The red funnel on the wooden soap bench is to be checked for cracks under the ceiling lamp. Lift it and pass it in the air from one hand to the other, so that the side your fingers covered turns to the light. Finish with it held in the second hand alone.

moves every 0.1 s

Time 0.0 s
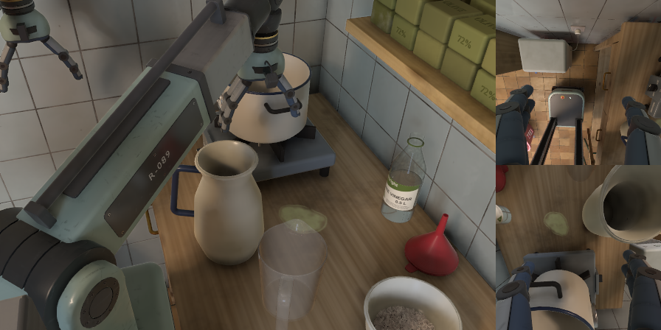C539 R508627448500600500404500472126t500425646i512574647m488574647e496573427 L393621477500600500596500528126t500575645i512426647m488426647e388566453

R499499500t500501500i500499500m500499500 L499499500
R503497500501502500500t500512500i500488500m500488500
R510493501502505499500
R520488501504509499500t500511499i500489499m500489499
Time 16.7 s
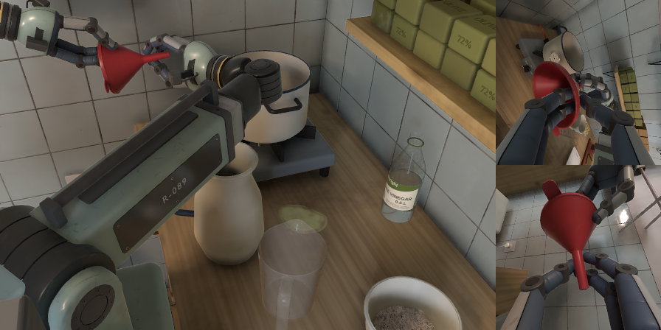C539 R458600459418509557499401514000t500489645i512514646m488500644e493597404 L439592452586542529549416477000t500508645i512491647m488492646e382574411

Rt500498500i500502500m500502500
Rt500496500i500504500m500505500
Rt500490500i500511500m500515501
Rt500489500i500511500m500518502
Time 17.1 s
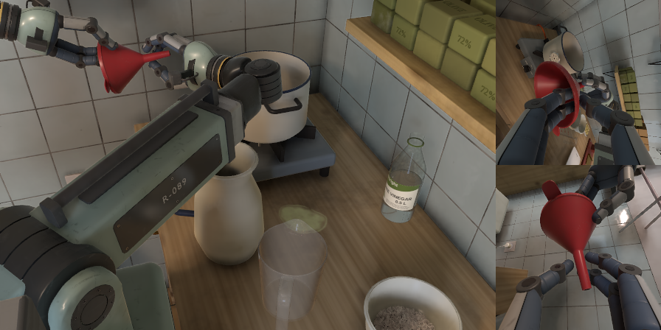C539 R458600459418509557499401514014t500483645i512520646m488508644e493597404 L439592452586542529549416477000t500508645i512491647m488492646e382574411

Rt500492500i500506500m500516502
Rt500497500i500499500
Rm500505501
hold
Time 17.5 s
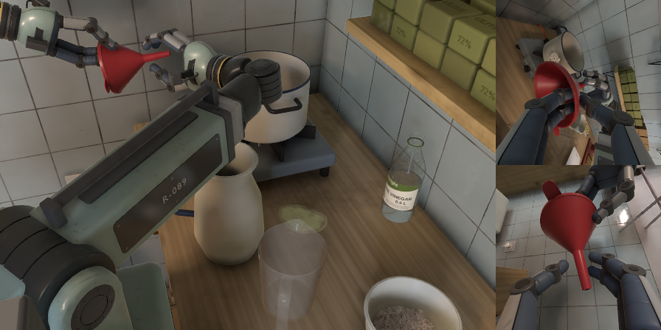C539 R458600459418509557499401514027t500477645i512523647m488520646e493597404 L439592452586542529549416477000t500508645i512491647m488492646e381574411

R503499499t500488500i500511500m500514501
R509498496t500484500i500516500m500517500
R518496492m500515500
R528495488
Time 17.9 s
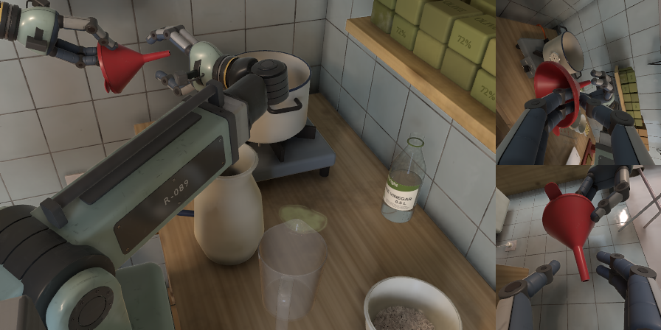C539 R462600457418509557499401514056t500463646i512536647m488536647e495596403 L439592452586542529549416477000t500508645i512491647m488492646e381574411

R535494485t500497500 L499499500500500497500
R539494485 L498497500501500494500
R540494486 L496496500501500489500
R540493487 L495495499502500483500
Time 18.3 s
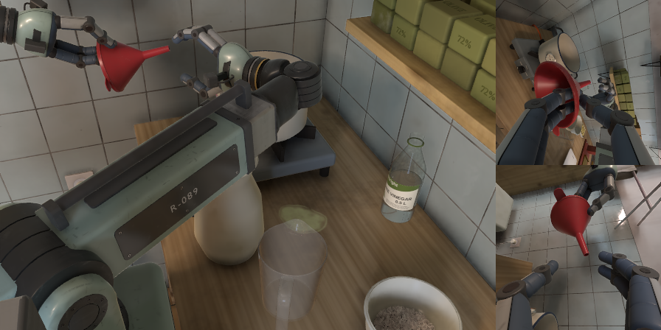C539 R474598453418509557499401514059t500461646i512538646m488537646e506595400 L439591452588537529544413476000t500508645i512491647m488492646e380576411

R538493488 L494494499502500479500
R533494490 L494493500503500477500
R526495492 L493492500503500477500
R519496494 L494492500503500477500
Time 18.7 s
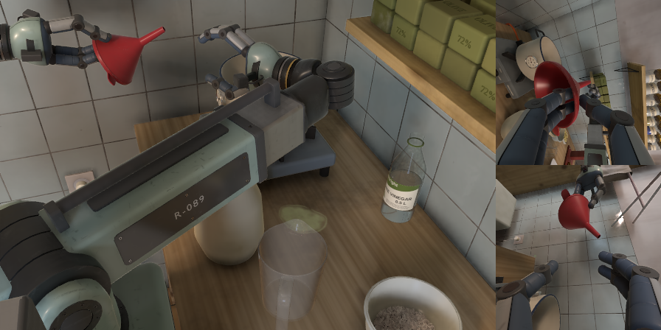C539 R487596449418509557499401514059t500461646i512538646m488537646e516593398 L437589452595509529517405474000t500508645i512491647m488492646e376586410

R512497497 L494493500502500478500
R506498498 L494494500502500480500
L495495500501500484500
L496496500501500488500
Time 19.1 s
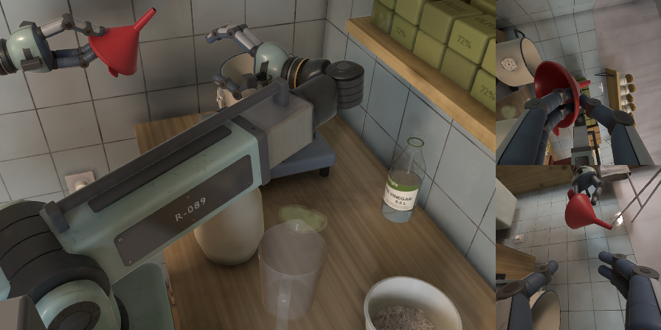C539 R489596448418509557499401514059t500461646i512538646m488537646e519593398 L436586452595488529496404472000t500508645i512491647m488492646e374595409

L497497500501500492500
hold
hold
hold
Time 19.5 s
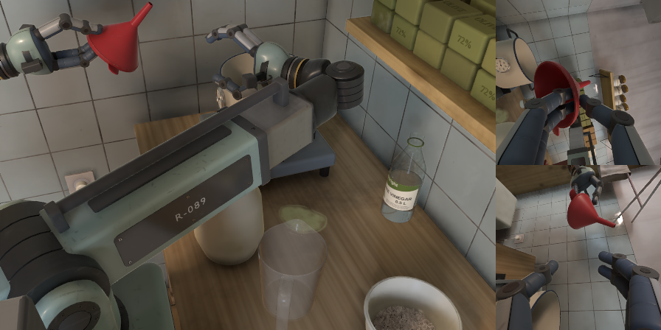C539 R489596448418509557499401514059t500461646i512538646m488537646e519593398 L435586452594483529491405471000t500508645i512491647m488492646e374598409

hold
hold
hold
hold
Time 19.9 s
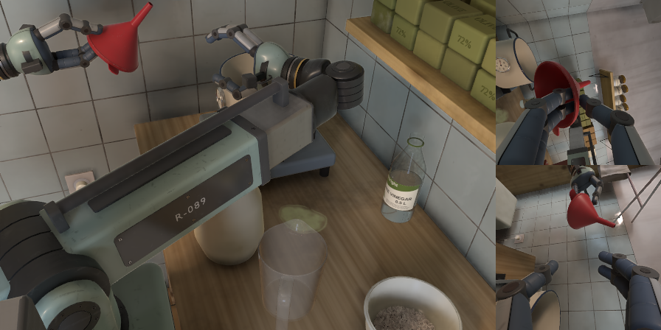C539 R489596448418509557499401514059t500461646i512538646m488537646e519593398 L435586452594483529491405471000t500508645i512491647m488492646e374598409

hold
hold
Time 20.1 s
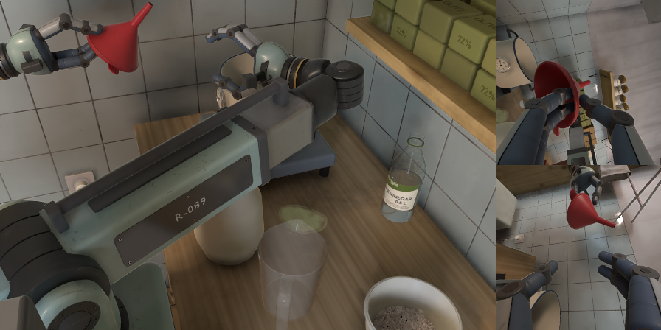C539 R489596448418509557499401514059t500461646i512538646m488537646e519593398 L435586452594483529491405471000t500508645i512491647m488492646e374598409

hold
hold
hold
hold
hold
hold
Lt500489495i500511495m500510496
done
